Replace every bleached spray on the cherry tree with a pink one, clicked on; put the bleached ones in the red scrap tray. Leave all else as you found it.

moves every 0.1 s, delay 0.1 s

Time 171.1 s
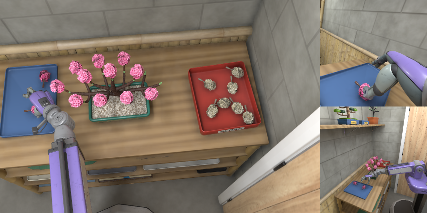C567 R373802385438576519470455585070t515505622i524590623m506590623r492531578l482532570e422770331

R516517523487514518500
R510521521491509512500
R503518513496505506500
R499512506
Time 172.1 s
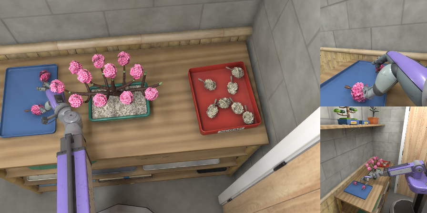C567 R377811393427566519492464593070t515505622i524590623m506590623r492531578l482532570e423780337

R504495491500499500500
R506492483500498500500
R505494479500498500500
R502500482500497500500
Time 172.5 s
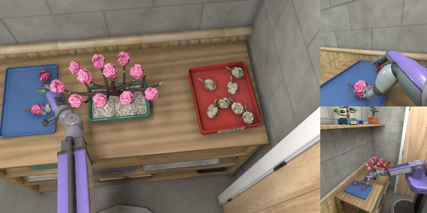C567 R378809388427566518490464593070t515505622i524590623m506590623r492531578l482532570e425778332

R499505488
R498506495
hold
R500501501
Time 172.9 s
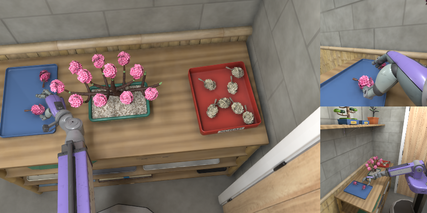C567 R377811385427566516488464593070t515505622i524590623m506590623r492531578l482532570e425780330

hold
hold
hold
R497508500500501501500t500502500i500498500m500497500
R493517502500502501500t500504500i500496500m500495500
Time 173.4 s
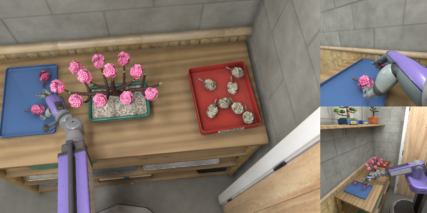C567 R377811385427566516488464593070t515505622i524590623m506590623r492531578l482532570e425781330

R491522502i500495500
R492520502500502500500t500504500i500494500m500495500
R494515502i500494500m500495500
R496509501t500503500i500494500m500495500
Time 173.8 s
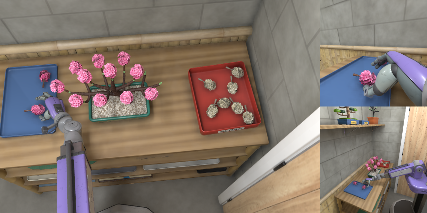C567 R374819386427565518491464593059t516509622i524584623m506584623r492531578l482532570e421788331

R498504500t499503500i500494500m500495500
Rt499503500i500494500m500494500
Rt500503500i500495500m500494500
Rt500504500i500495500m500494500
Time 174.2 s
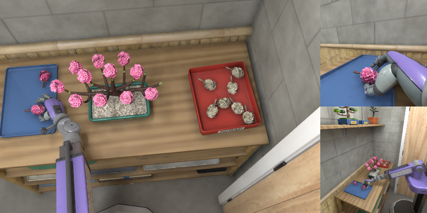C567 R373821386427566518491464593049t515513622i524576623m506577623r492531578l482532570e421789331

R501499500t500504500i500495500m500494500
Rt500504500i500496500m500499500
Rt500499500i500495500
Rt500505499i499498500m500496499
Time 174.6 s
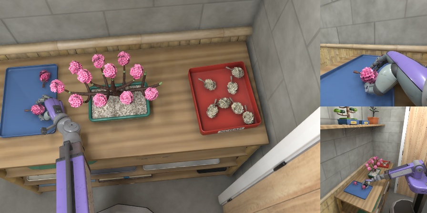C567 R373821386427566518491464593043t515515622i524572623m506574624r492531578l482532570e421789331

Rt501513498i499495499m500491498r500499497l501500498
Rt502521496i499492499m500488497r500499496l501499496
R501496500t502521495i499491498r500499496l502499496
R502491499t501522495i499490498m499488496r500499496l502499496
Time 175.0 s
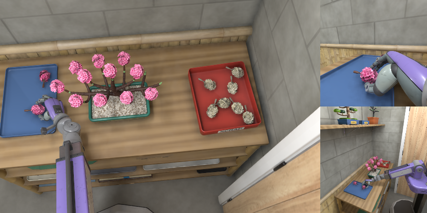C567 R373821386427566518491464593041t515516622i524571623m507573623r492530576l482532567e421788331

R503485499i499489498r500499496l502500496
R503481499m499487496r500499496l501499496
R503482499r500499496l501499496
R502486499r500499496l500499496
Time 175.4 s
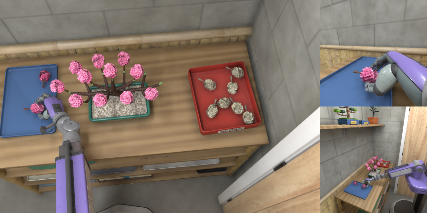C567 R374816386427566518491464593040t515516622i524571623m506573623r492529572l484531563e422785331

R502492500
R501497500r500499496
Rr500499496l500501498
hold
